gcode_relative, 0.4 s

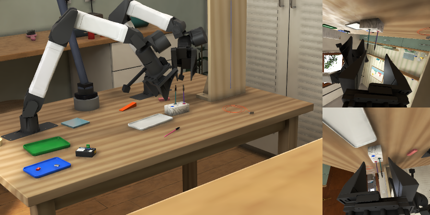R 307 110 79, 11 54 -84, -98 19 0, 62. L 280 273 109, 60 -69 -40, 76 65 0, 50. Camera 1666 -1232 642, -68 67 -30, 71 70 -3

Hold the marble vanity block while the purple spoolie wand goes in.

M2
